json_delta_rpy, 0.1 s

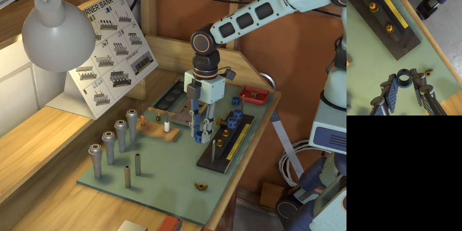R 385 244 151, 1 1 -100, -92 38 -1, 27. Base. Camera 55 1199 835, 34 -78 -53, -91 -41 2

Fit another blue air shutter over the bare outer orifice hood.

{"arm": {"position": {"x": -6.4, "y": -21.0, "z": 7.2}, "rotation": {"roll": 0.2, "pitch": 0.1, "yaw": 8.0}, "grip": 0.00}}
